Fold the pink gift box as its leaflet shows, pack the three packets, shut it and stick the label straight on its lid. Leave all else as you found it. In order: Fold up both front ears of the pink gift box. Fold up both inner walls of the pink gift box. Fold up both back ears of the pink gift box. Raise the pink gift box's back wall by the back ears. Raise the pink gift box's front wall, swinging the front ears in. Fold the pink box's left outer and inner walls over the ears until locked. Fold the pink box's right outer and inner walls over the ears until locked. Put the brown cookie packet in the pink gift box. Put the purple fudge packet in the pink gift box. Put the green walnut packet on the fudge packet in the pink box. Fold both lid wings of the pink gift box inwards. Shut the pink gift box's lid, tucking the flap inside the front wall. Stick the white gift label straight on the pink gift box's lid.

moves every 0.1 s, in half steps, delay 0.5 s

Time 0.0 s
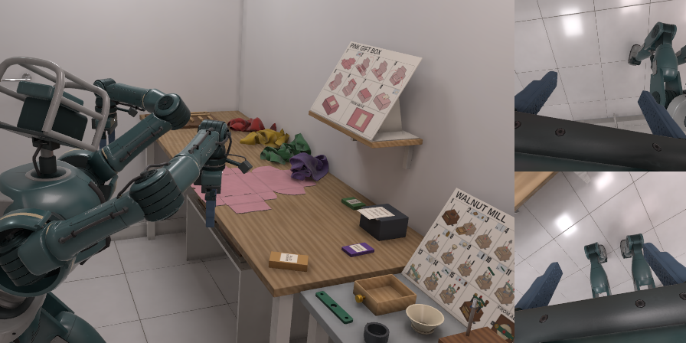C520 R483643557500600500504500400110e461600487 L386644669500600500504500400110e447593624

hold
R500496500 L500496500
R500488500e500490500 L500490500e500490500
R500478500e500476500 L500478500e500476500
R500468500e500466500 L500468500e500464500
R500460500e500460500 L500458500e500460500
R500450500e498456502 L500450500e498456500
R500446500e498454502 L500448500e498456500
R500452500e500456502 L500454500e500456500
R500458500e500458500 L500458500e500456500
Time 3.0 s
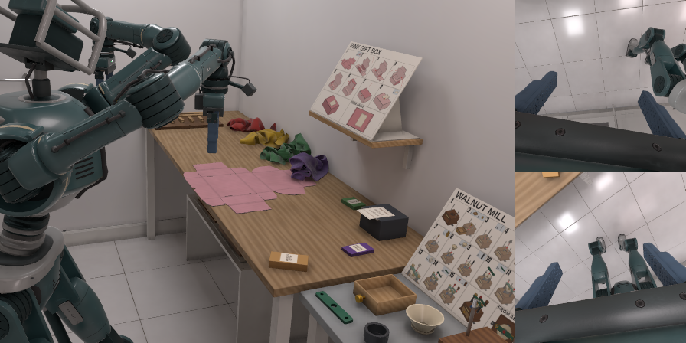C520 R483594557500600500504500400110e461552487 L386595669500600500504500400110e447545624

hold
hold
R500500498
R504510492
R513528477e511524477
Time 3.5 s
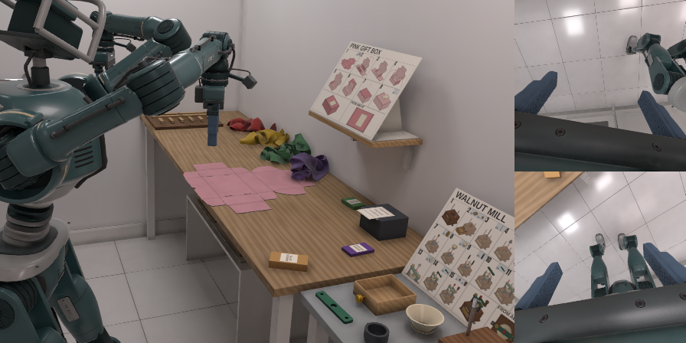C520 R483592557500600500504500400110e461548487 L386592669500600500504500400110e447541624

R523550457e519542457
R528574440500502502500e522560439
R525596425e521574425
R517614415e513590411
R508624408502500500500e502598404
R492632403e488600403
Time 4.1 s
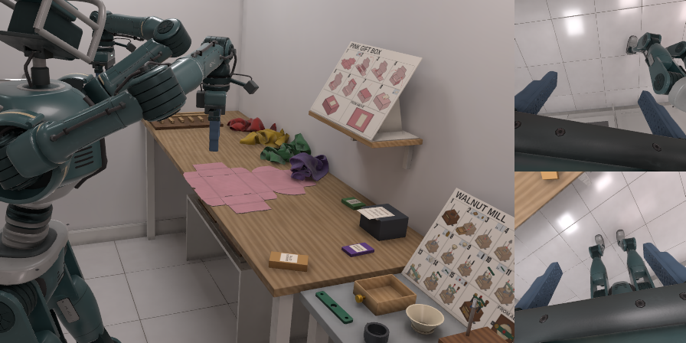C520 R486599551500600500504500400110e464553482 L386592669500600500504500400110e447541624

R476632402e472598400
R460622405e460594405 Le500500500
R449608415500498498500e449584415
R444592426e444568424
R446572439e448552441
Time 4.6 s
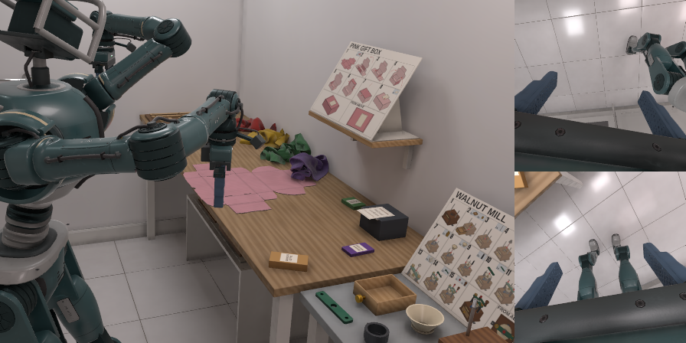C520 R488628530499600501503501400110e465576459 L386592669500600500504500400110e447541624

R453552453498500500500e457538457
R464536466
R479518483
R492506494500498500500
hold
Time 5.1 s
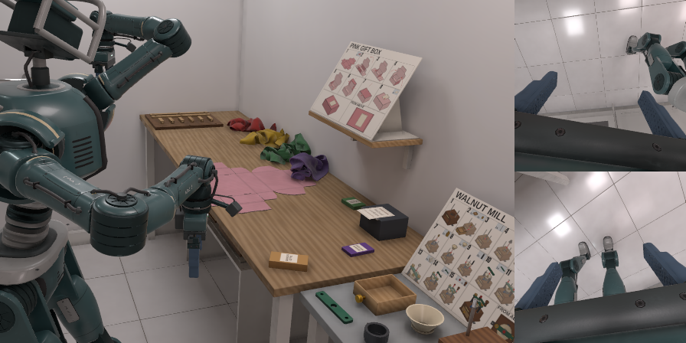C520 R475655509500600501504501400110e453597438 L386592669500600500504500400110e447541624

hold
hold
hold
L500498500500500502500
L498498500500500504500
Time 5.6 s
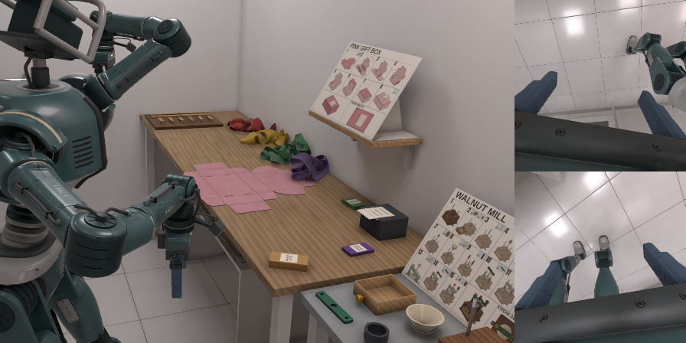C520 R470660504500600500505500400110e448600433 L386592669500600500504500400110e447541624

L496496500502500506500
L496494500502500508500
L494494500501502510500
L494492502501502512500e514520503
L492490502501500514500e516526505
L492488502501500516500e518528503
L490486499501502520500e518530499
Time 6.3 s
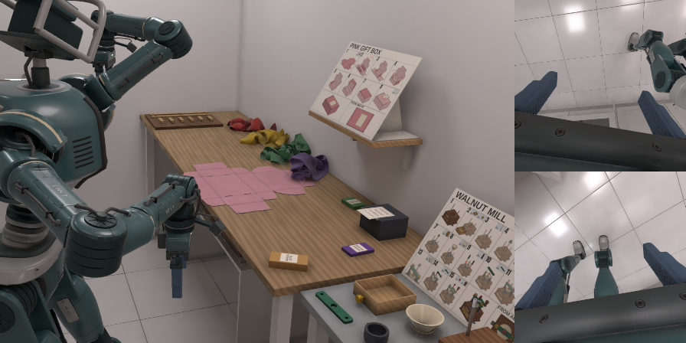C520 R470660504500600500505500400110e448599433 L385591669496600501504501400110e448542623

L490484499501502522500e520534497
L492482502501502524500e522538497
L494480502503502524500e522542497
L494476500502502526500e522546497
L494474500502502530500e522552497
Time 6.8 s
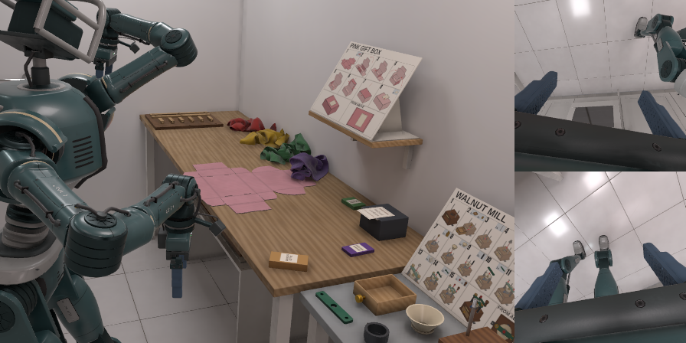C520 R470660504500600500505500400110e448599433 L383588669482598502503502400110e453549624

L496472500502504532500e522556497
L498470500502504534500e520560497
L502466498500504536500e518566497
L506466498500502538500e516568495
L510464499502502540500e514576495
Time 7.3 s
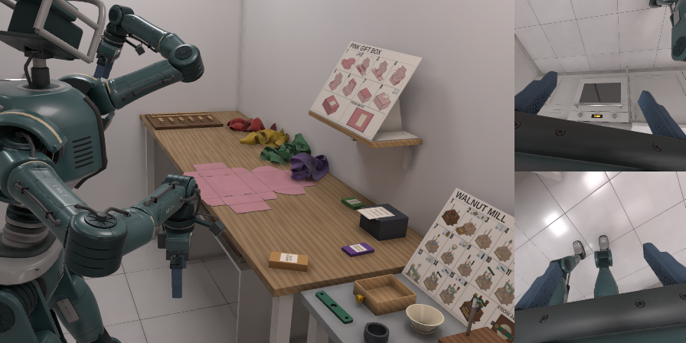C520 R470660504500600500505500400110e448599433 L381582669459591504500504400110e459560623

L514462497501504542500e510576493
L520460497501504542500e506578494
L526460496501504544500e500582496
L530462494501504546500e496590494
L536464494501504548500e490590493
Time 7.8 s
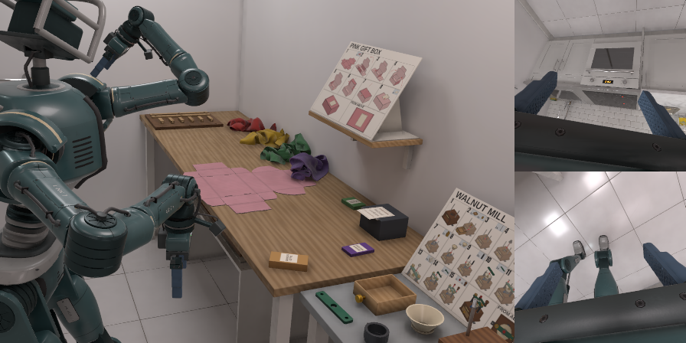C520 R470660504500600500505500400110e448599433 L382572669428570507495505400110e463578622

L544466495499504550500e484592493
L553468493499504552500e476594493
L561474490501504552500e471594490
L567478488501504554500e462596492
L573486488499504554500e456594491
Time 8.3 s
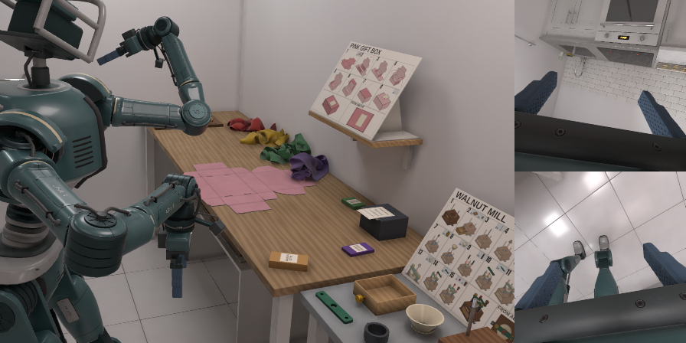C520 R470660504500600500505500400110e448600433 L390562668407534511489502401110e463600620

L577494487499504556500e448590491
L581502485501504556500e441588488
L585512483500504558500e433586488
L587524479500504558500e425582487
L590536477500504560500e417576489
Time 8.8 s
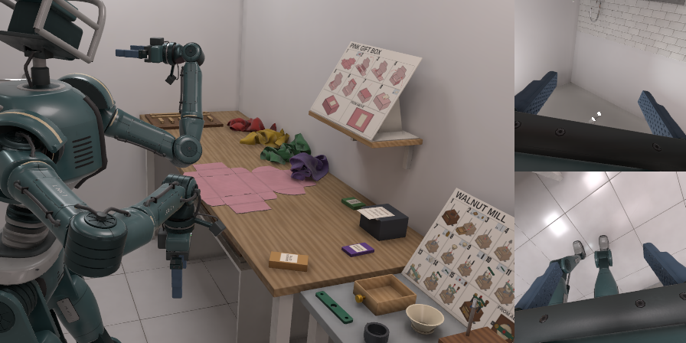C520 R470660504500600500505500400110e448600433 L406556665401491514486496401110e455625618

L594546470502502562500e410570491
L599554458508498565500e404564494
L606564440518494569500e400554502
L622578409533492578500e391544517
L644596367557492588500e387530545
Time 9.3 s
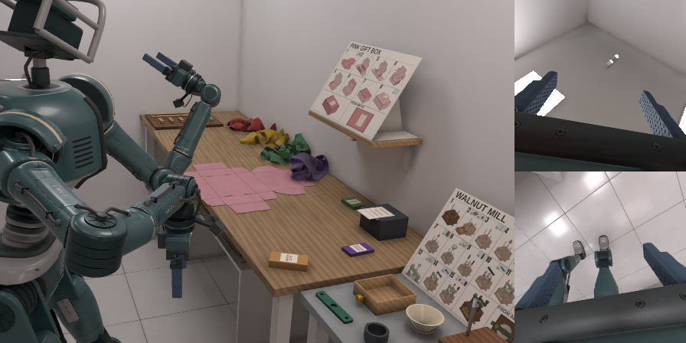C520 R470660504500600500505500400110e448599433 L429560660421442518486489402110e436648614

L650608339575496587500e405508578
L626598347576502573500e436484600
L596578376567502556500e463466610
L574562400557500544500e481454611
L561556420552496537500e491444608
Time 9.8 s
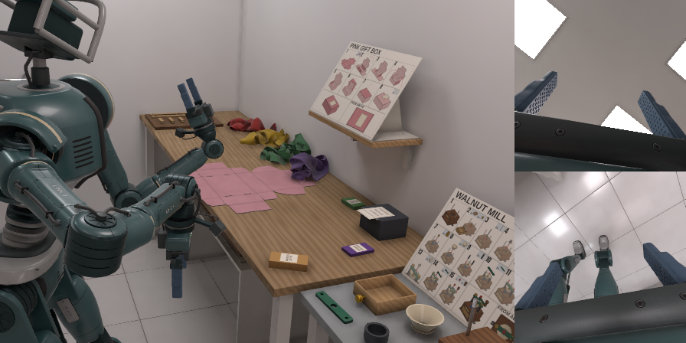C520 R470660504500600500505500400110e448599433 L461579640476403495495507400110e409661617

L550562435548494535500e494434602
L541576446550492535500e494426598
L534592462552490535500e493420590
L527606480554486535500e491414584
L522610501552482537500e491408576
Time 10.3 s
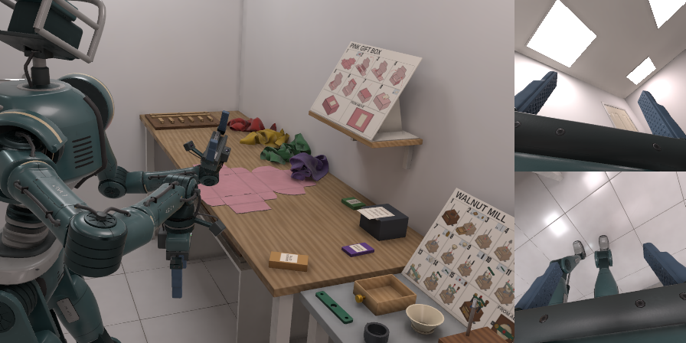C520 R470660504500600500505500400110e448600433 L488602607527425440479557420110e399653643

L527602524543478547500e492404566
L538568538523472555500e499412550
L550526539498466560500e506432534
L555492525476466563500e511456521
L550472509462472562500e515474509
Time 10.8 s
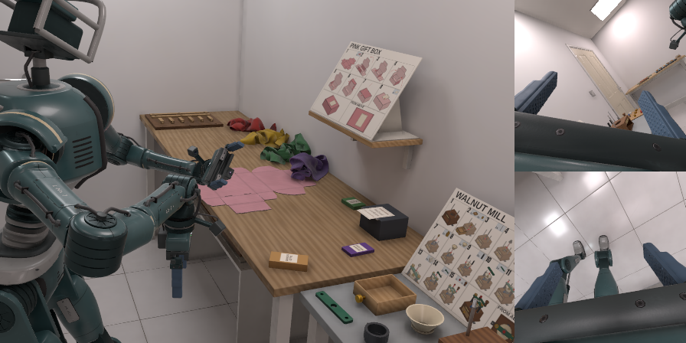C520 R470660504500600500505500400110e448600433 L496625601551466421466577445110e396632666

L536466494454478561500e518484503
L523470479452484561500e518490501
L508478464452490563500e520494499
L495484452454496565500
L476494438458502568500
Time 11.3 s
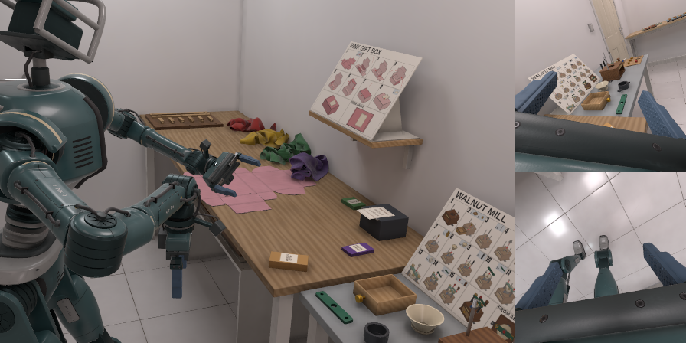C520 R470660504500600500505500400110e448599433 L507631608579498438446548430110e398616674

L460502431464504570500
L448514427474508571500
L438526428484512569500
L432538434494514566500e537494492
L431546444502512560500e539490492
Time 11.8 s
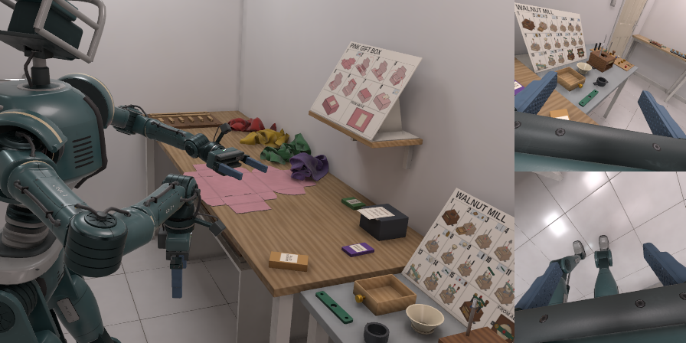C520 R470660504500600500505500400110e448599433 L508626598578520441444480419110e404614674

L435552456511510555500e541492488
L440556470519506551500e543492487
L445558483525504546500e543490487
L450556495528502540500e541488486
L456552505530502534500e539486486
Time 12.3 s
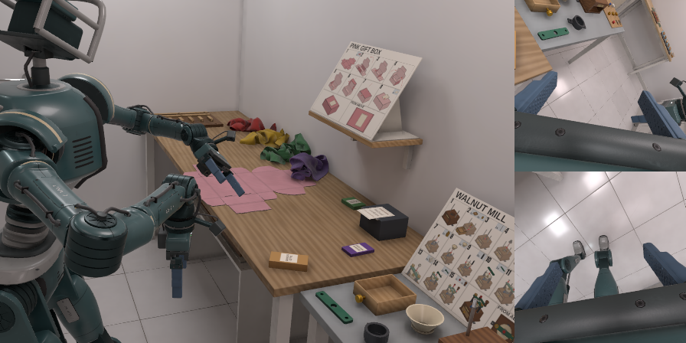C520 R470660504500600500505500400110e448599433 L492634580551552432464441428110e412613672

L461546514532500528500e537484486
L465538520533498524500e533484486
L470532524531496522500e531482488
L474528528531496518500e529482488
L478524529529496516500e525486489
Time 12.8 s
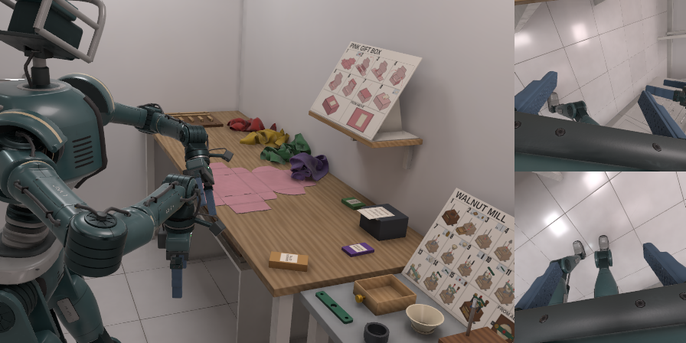C520 R470660504500600500505500400110e448600433 L478648576523580445485447416110e423611668

L480518529527496514500e523484489
L482514531527496512500e521484491
L486512529526496508500e518482493
L490510525522496505500e516484493
L493504524518496505500e512486495
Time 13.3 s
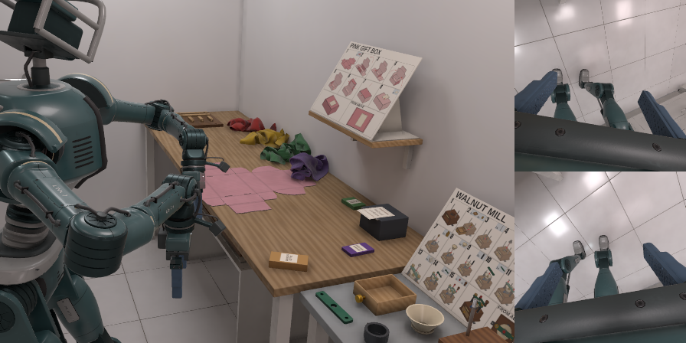C520 R470660504500600500505500400110e448599433 L470657583507596473498473404110e431606665

L493502522516496505500e510490495
L493502518514496503500e508492494
L497502514510498503500e506494496
L498502508506498500500e504494498
L498502506504498500500
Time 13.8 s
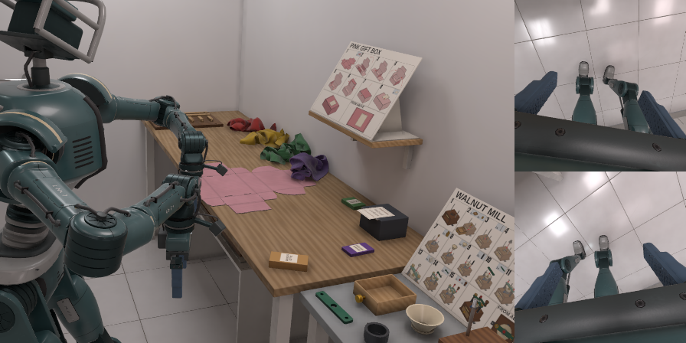C520 R470660504500600500505500400110e448600433 L467659590502600491502491400110e435602663

L500498502502500500500
hold
hold
hold
hold
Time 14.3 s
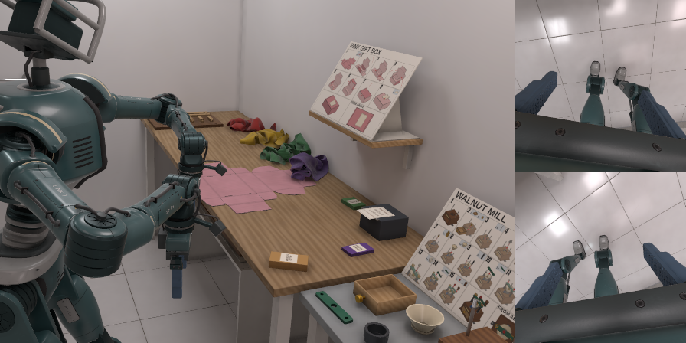C520 R470660504500600500505500400110e448599433 L466660593500600500505500400110e437600662

B501502501
B501505502
B502508503
B502510503
B503512504
B503514505
B503516506
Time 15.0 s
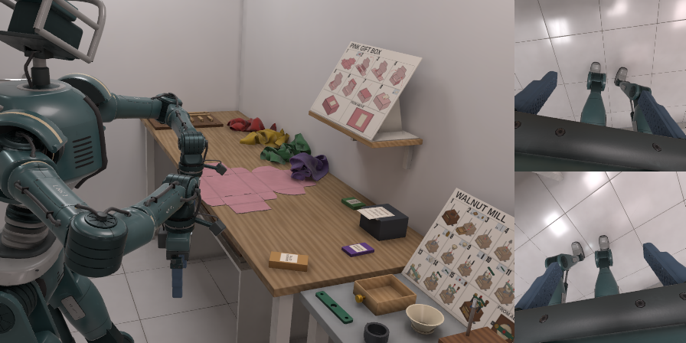C520 R470660506500600500506500400110e448599434 L466660595500600500505500400110e437600663

B504518506
B505520507
B505523508
B505525509
B506527509
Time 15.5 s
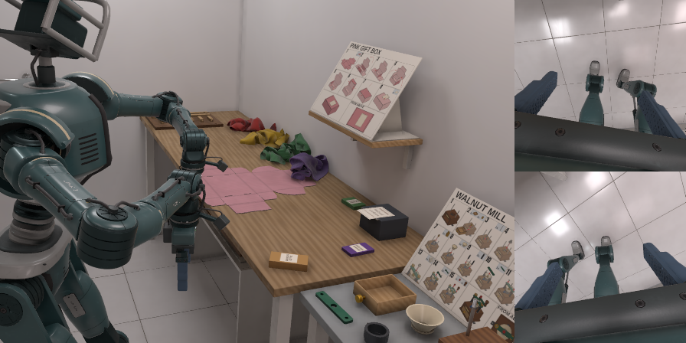C520 R472660515500600500507500400110e451599442 L466660603500600500507500400110e436600670

B506528510
B507530510
B507531511
B507533511
B507535512
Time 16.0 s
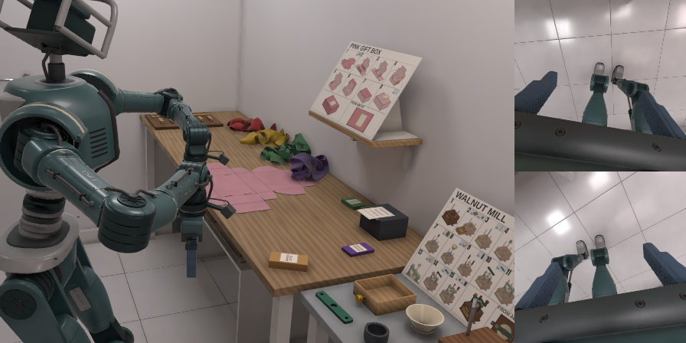C520 R475660529500600500510500401110e456599457 L466660617500600500510500400110e434600685

B508536513
B509537513
B509538513
B508539514
B508540514
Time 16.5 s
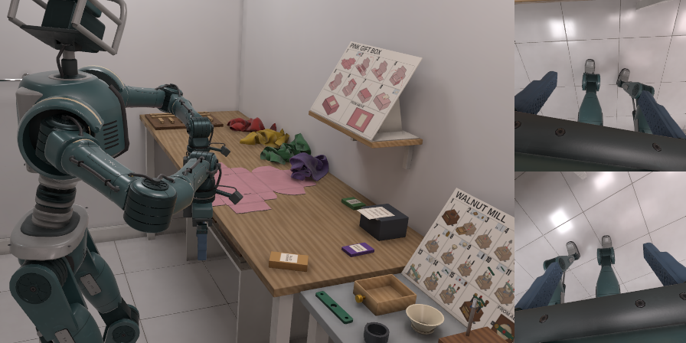C520 R478660552500600500514500401110e462599477 L466660640500600500514500401110e431600704

B509540514
B509541514
B509541515
B509541515
B509541514
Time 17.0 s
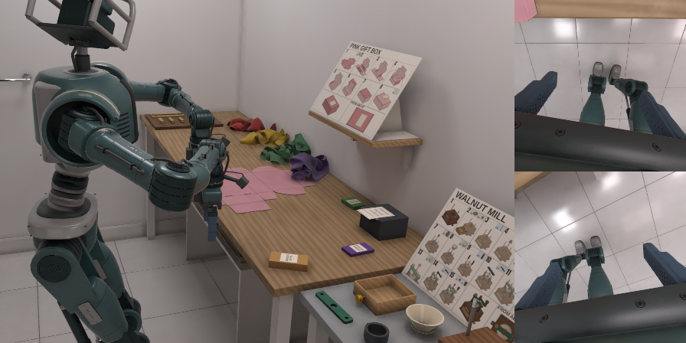C520 R481660575500600500519500402110e469599502 L464660663500600500519500402110e426600727

B509542514
B509542514
B509541515
B509541515
B509540514
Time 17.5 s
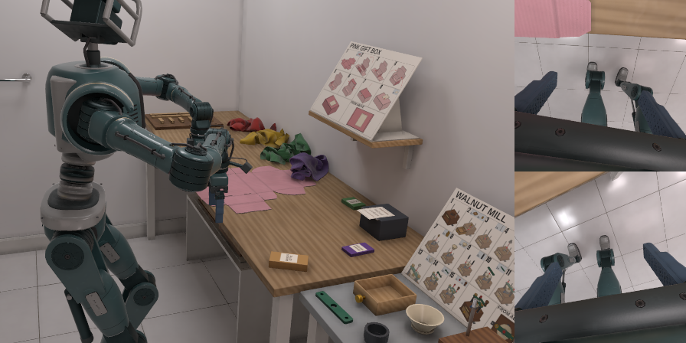C520 R483660605500600500525500403110e474599529 L461660692500600500524500403110e420600751

B508539513
B508539513
B508538513
B508537513
B508535513
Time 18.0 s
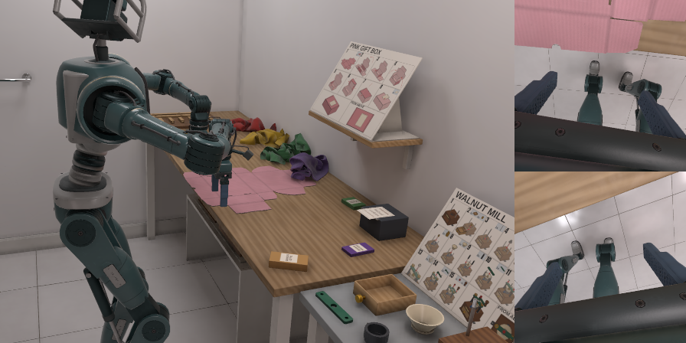C520 R483660633500600500530500405110e479599556 L457660718500600500529500404110e412600775

B508534512
B507533511
B507532511
B506530511
B506527510
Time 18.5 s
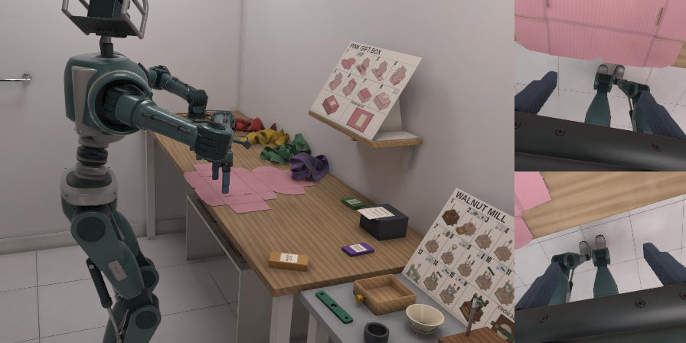C520 R482660655500600500534500406110e481599581 L452660739500600500534500406110e404600796

B506526509
B506524508
B505522508
B504520507
L500500498 B504518506
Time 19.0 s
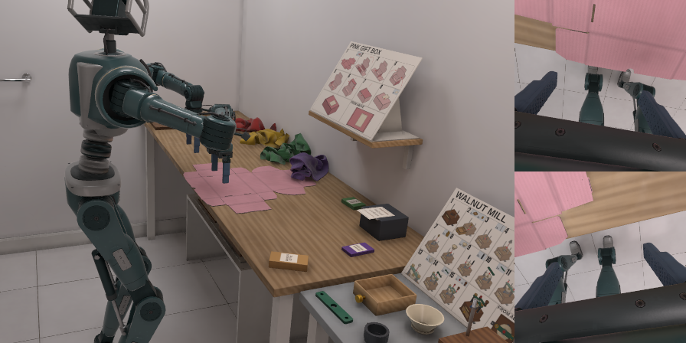C520 R480660676500600500538500407110e482599601 L446660758500600500537500407110e396600814

B504516505
B503513505
B502511504
B502509503
B502507502
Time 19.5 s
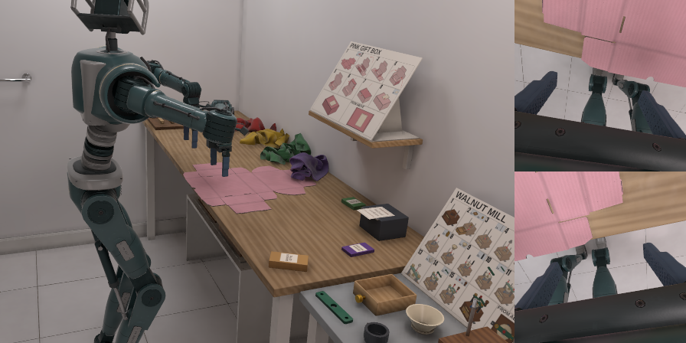C520 R478660691500600500540500408110e482599616 L442660773500600500540500408110e391600826

B501504502
hold
hold
hold
hold
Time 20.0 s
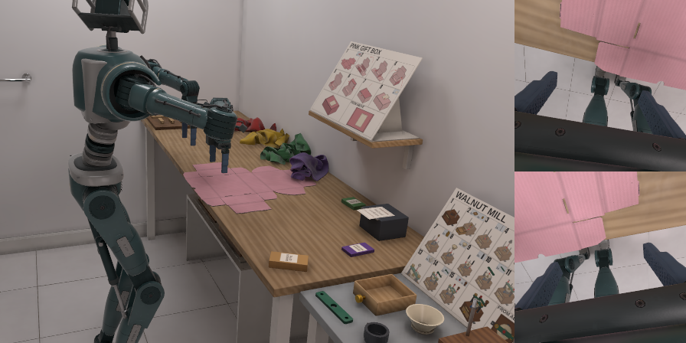C520 R477660697500600500541500409110e482599623 L440660779500600500541500409110e388600831

hold
R500506500500502500460 L500506500500500500460
R500514498500502500460 L500512500500502500460
R502526496500500500460 L500524504500504500460
R504534492500496500460 L500532508500504500460
R507538488500496500460 L499536510500504500460
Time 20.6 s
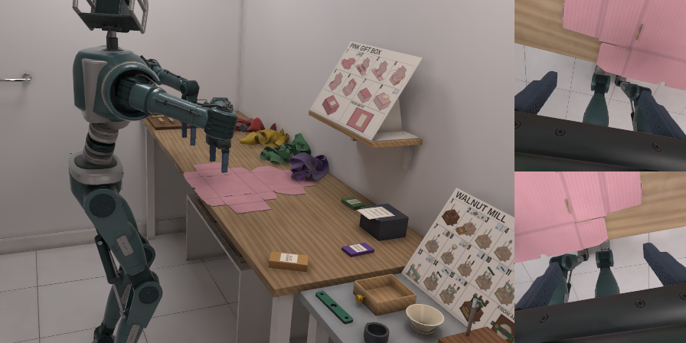C520 R477660697500600500542500409110e482599623 L440660779500600500541500409110e388600832

R507540488500496500460 L501536512500504500460
R507540488500496500460 L501534512500504500460
R507538490500496500460 L501534512500502500460
R507538488500496500460 L499536510500504500460
R507540488500496500460 L499536510500504498460
